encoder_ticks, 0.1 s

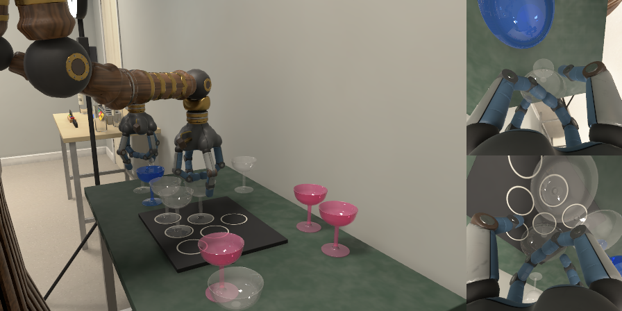R joints -23 1 -9 86 0 -87 -58, 474 5 122, 0 0 -100, 0 100 0, 115, tips 0 -67 179, 8 0 149, 0 67 179, -8 0 148. L joints -46 -25 43 100 17 -82 34, 393 363 110, 0 0 -100, -87 -50 0, 87, tips 0 51 179, 8 0 148, 0 -55 179, -8 0 149. Torso joints 694. Base. Camera 78 -973 486, 44 86 -26, 89 -46 -1
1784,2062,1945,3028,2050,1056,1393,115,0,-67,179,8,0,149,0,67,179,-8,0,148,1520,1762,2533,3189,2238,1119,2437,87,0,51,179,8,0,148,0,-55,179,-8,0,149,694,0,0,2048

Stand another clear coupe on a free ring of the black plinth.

1784,2062,1945,3028,2050,1056,1393,115,0,-67,179,0,0,142,0,68,179,-2,0,143,1520,1762,2533,3189,2238,1119,2437,70,0,47,178,2,0,142,-1,-43,177,0,0,142,694,0,0,2048
